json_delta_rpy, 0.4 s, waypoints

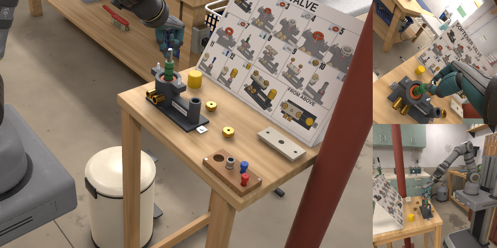R 527 87 148, 4 -1 -100, 100 -1 4, 1, tips 13 31 104, 13 51 105, 6 38 53. Base. Camera -52 -610 644, 54 57 -62, 77 -64 7

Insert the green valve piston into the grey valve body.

{"arm": {"position": {"x": -0.6, "y": -0.2, "z": -40.3}, "rotation": {"roll": 0.3, "pitch": -0.3, "yaw": 0.0}, "grip": 0.00, "thumb": {"thumb_x": 0.7, "thumb_y": 7.0, "thumb_z": -2.2}, "index": {"index_x": 1.1, "index_y": -7.5, "index_z": -2.2}, "middle": {"middle_x": 0.0, "middle_y": 0.0, "middle_z": -0.1}}}
